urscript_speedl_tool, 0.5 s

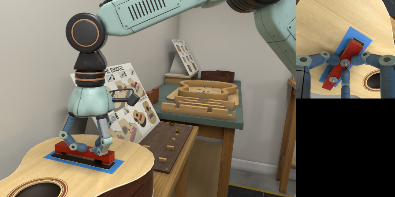R -117 240 474, 0 100 0, -35 0 -94, 25, tips 0 -21 132, 18 10 132, -18 10 132. Base. Camera 354, 0 24 97, 100 -2 0

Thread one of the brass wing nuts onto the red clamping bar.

speedl(in_tool([0.001, -0.010, -0.031, 0.00, 0.00, -0.01]), a=5)
rq_move(202)
set_thumb([0.000, 0.000, 0.000])
set_index([0.000, 0.000, 0.000])
set_middle([-0.002, 0.001, 0.002])
set_base([0.000, 0.000, 0.000])
